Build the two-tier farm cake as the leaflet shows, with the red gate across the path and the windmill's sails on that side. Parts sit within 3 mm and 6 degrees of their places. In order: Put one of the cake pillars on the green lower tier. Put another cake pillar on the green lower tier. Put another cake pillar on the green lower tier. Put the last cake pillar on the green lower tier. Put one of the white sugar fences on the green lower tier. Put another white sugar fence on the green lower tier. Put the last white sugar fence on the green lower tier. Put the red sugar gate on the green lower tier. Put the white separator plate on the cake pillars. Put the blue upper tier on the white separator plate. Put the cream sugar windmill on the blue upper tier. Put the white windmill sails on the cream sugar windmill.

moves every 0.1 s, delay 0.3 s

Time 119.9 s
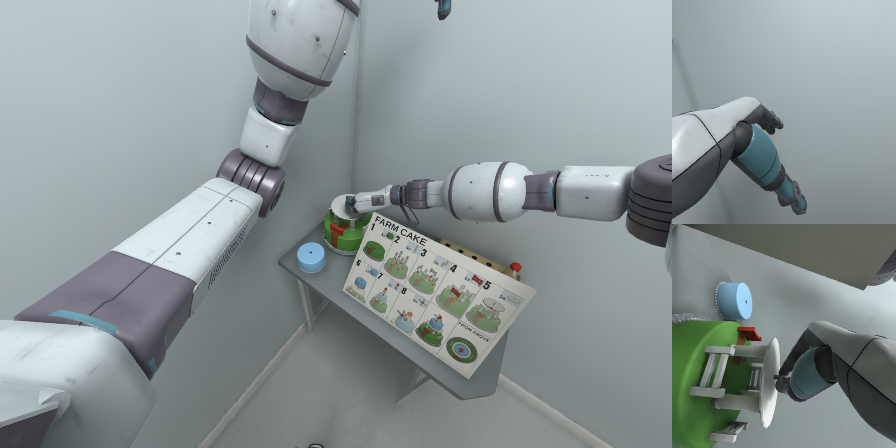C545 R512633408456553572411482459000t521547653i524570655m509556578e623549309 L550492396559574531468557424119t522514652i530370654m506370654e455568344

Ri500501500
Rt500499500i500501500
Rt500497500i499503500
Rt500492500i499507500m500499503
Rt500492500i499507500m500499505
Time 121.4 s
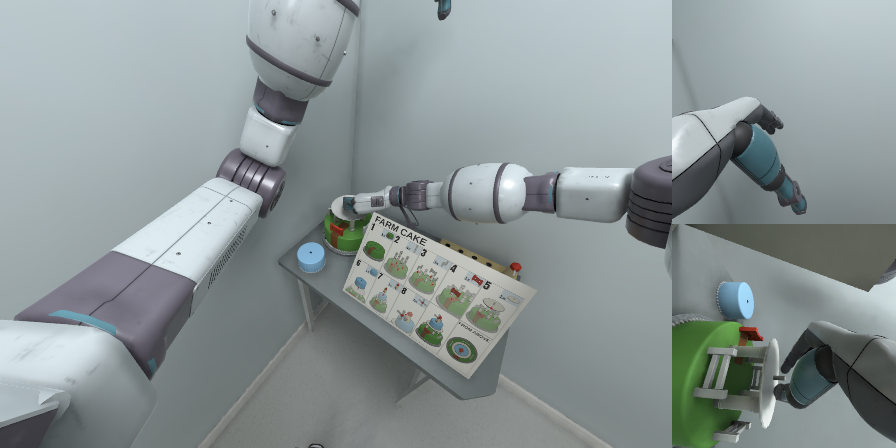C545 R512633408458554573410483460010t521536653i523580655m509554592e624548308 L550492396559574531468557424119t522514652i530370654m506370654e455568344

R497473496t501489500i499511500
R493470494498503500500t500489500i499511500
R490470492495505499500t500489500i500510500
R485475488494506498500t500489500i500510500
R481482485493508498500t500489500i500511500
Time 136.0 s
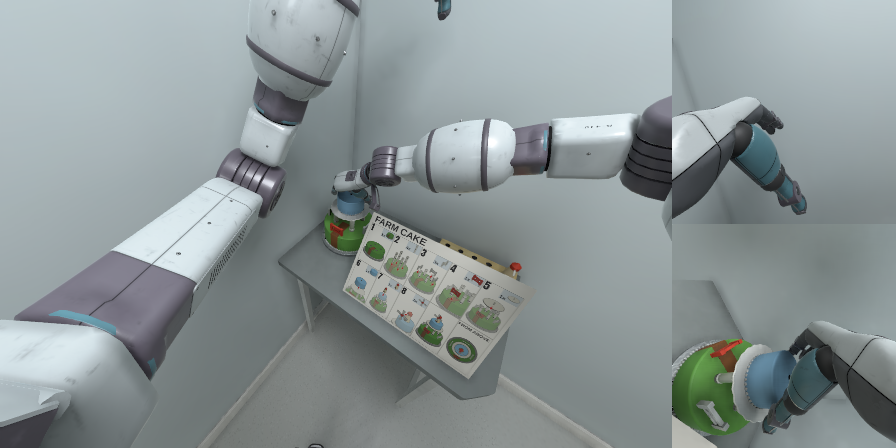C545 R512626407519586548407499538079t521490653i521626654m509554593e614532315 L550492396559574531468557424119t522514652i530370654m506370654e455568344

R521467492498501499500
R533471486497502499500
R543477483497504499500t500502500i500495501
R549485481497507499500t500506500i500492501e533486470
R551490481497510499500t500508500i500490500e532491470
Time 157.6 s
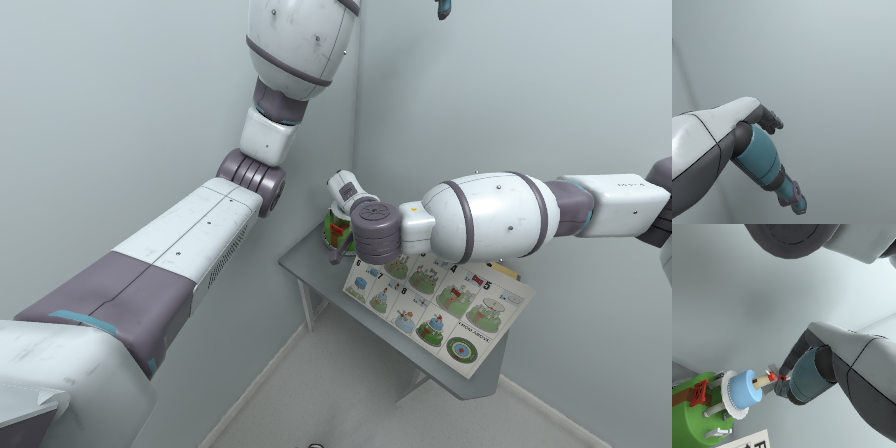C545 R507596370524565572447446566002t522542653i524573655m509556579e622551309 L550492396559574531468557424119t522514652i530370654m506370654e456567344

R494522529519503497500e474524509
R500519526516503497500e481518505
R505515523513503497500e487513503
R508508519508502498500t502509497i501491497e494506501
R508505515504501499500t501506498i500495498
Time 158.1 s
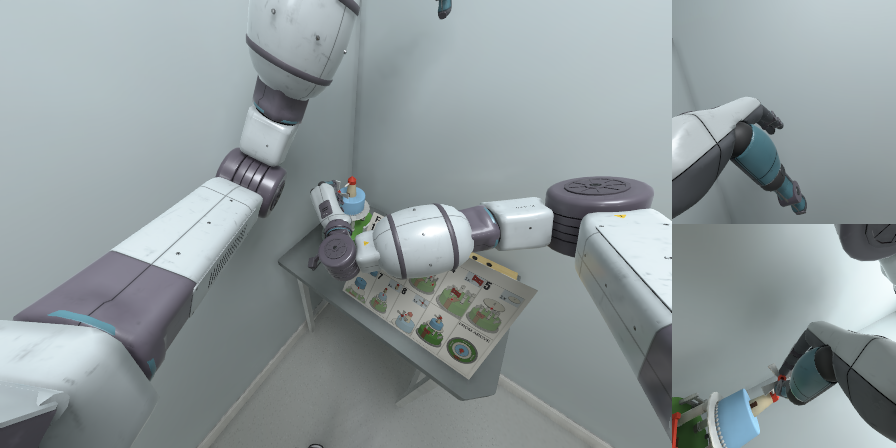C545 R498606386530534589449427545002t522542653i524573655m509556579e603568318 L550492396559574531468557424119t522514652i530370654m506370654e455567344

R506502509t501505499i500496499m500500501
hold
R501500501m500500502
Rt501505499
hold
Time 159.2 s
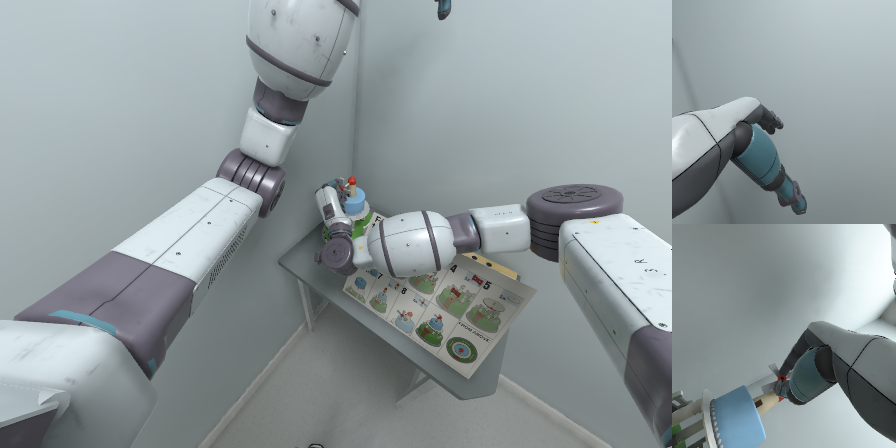C545 R502609395535523591448424539003t522542653i524574655m509556581e602570319 L550492396559574531468557424119t522514652i530370654m506370654e455568344

R502500503
R502500503
R502500502
R502500502
hold
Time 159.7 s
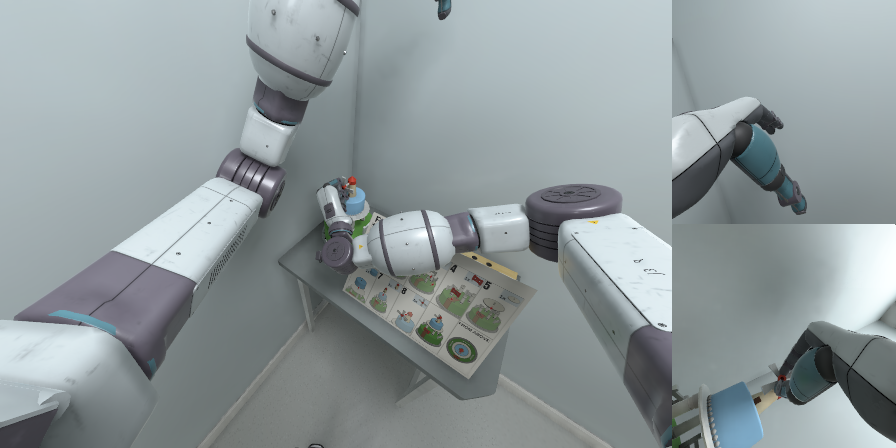C545 R503609396536522590448425540003t522542653i524574655m509556581e602570319 L550492396559574531468557424119t522514652i530370654m506370654e455568344

hold
hold
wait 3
R502500503
R505500506t501503499i501496499e502495500
R506500507t500501500i500499500
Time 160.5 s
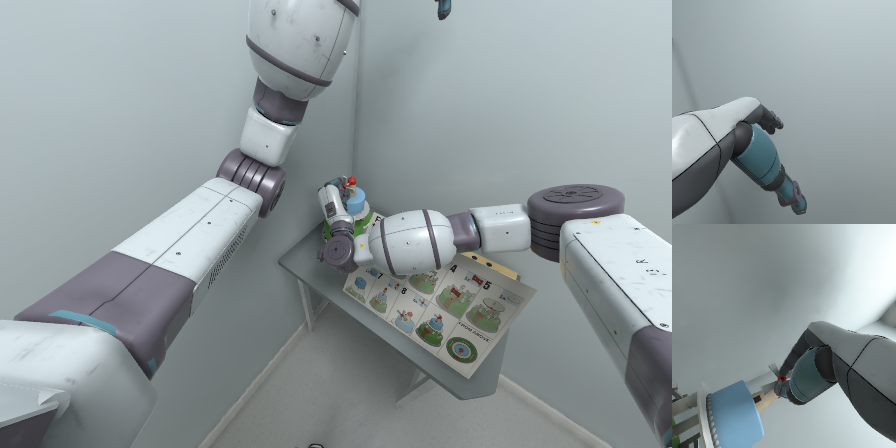C545 R503609397536522590448425540003t522541653i524574655m509556581e602570318 L550492396559574531468557424119t522514652i530370654m506370654e455568344

R505499506499500501500t500499500i500501500
R503500504
R501500502500500500500t500499500i500501500
Rt500499500i500501500
Rt500497500i499503500
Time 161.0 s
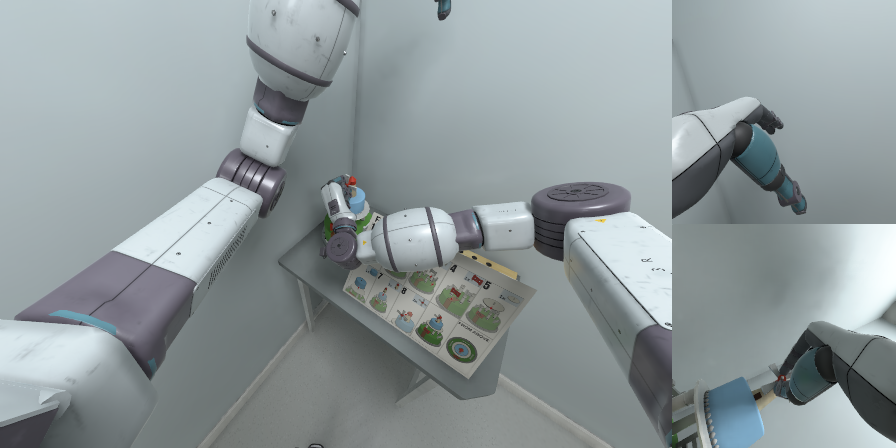C545 R506610400536523590448424540005t522540654i524575655m509556581e603569318 L550492396559574531468557424119t522514652i530370654m506370654e455568344

Rt500493500i499506500m500500502
Rt499495500m500501504
Rm500499508
Rm499500505
R498500496
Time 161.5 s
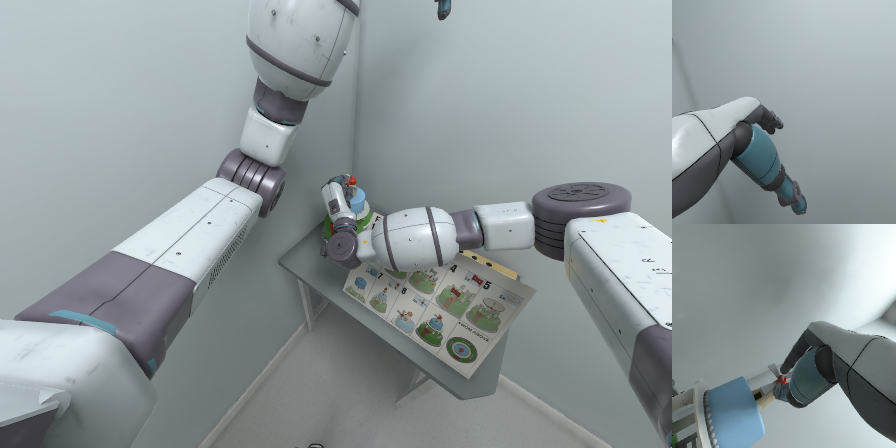C545 R506610400536523590448425540013t522534654i523581655m509556583e604569318 L550492396559574531468557424119t522514652i530370654m506370654e455568344

R493499490m500500503
R488498483t500499500i500502500m500500503e494502503
R485496476t500495500i499505500e492502504
R484493468t500492500i499508500m500500502e492503503
R484490460t500490499i499510499e492504503
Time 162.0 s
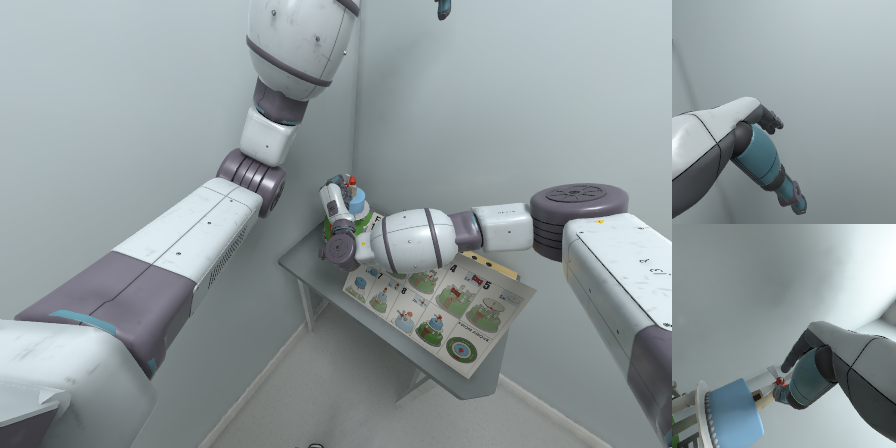C545 R503609396536523590448425540015t521534654i523582655m509555590e602569318 L550492396559574531468557424119t522514652i530370654m506370654e455568344

R485486456m500499501e493506502
R487485455m500499501e498519496
R490484459t500498500e501528491
R493486465e503534487
R495487472e504534485
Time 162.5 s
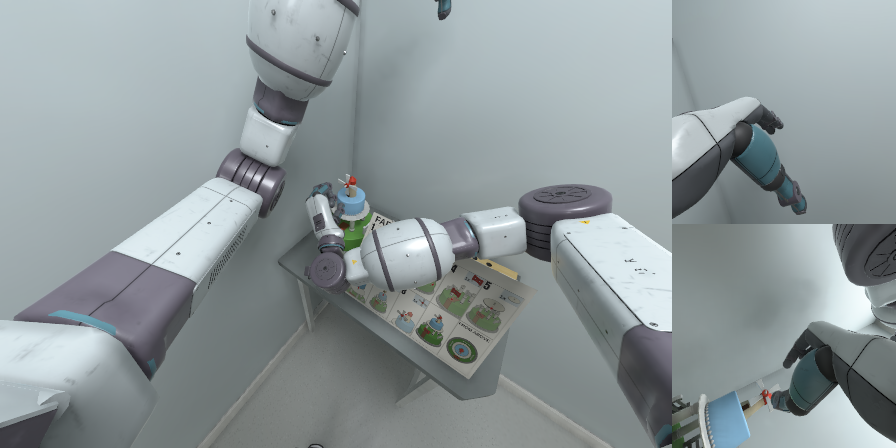C545 R495603375536523590448425540031t521523653i522594654m509554593e600573319 L550492396559574531468557424119t522514652i530370654m506370654e456568344

R497491479e503530485
R499494487e502521489
R500498495
R500500499
hold
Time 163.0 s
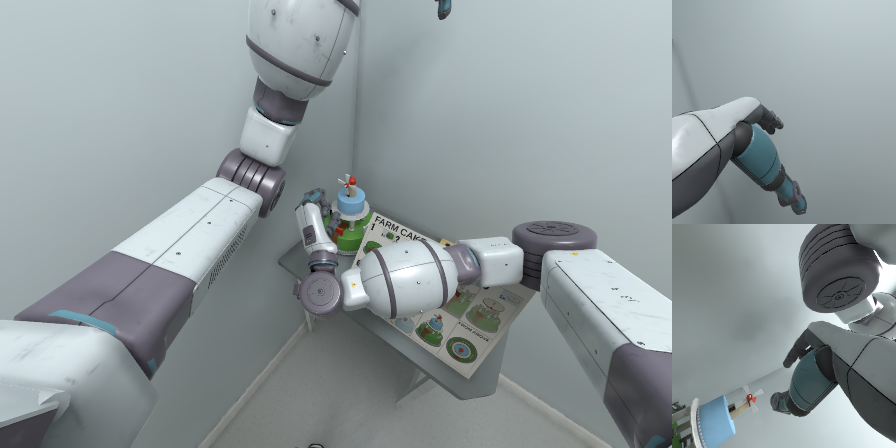C545 R493597362536523590448425540032t521522653i522594654m509554593e601587313 L550492396559574531468557424119t522514652i530370654m506370654e455568344

hold
hold
hold
hold
hold
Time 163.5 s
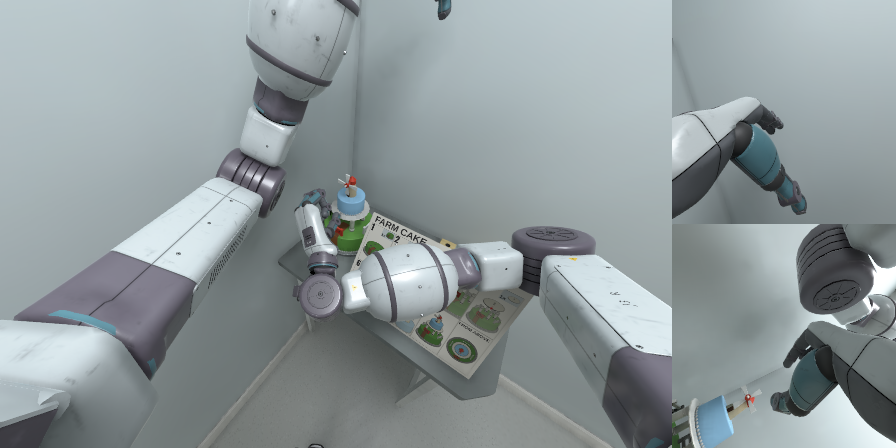C545 R493597361536523590448424540032t521522653i522594654m509554593e601589312 L550492396559574531468557424119t522514652i530370654m506370654e455568344

hold
hold
hold
hold
hold
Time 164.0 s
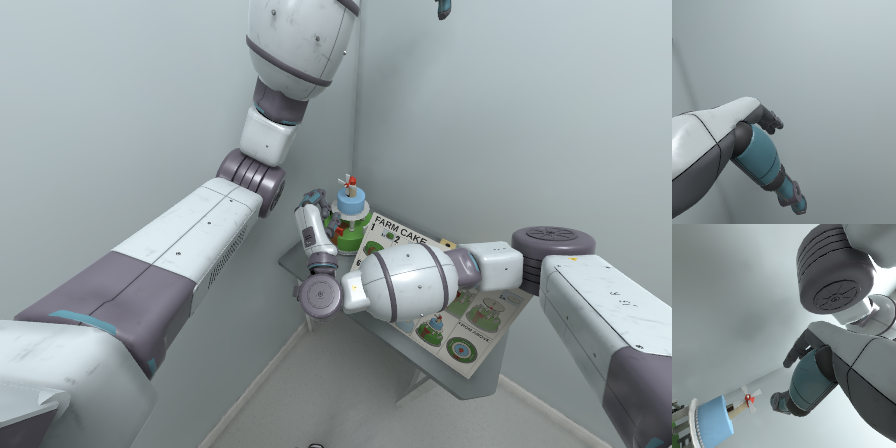C545 R493597361536523590448424540032t521522653i522594654m509554593e601589312 L550492396559574531468557424119t522514652i530370654m506370654e455568344

done
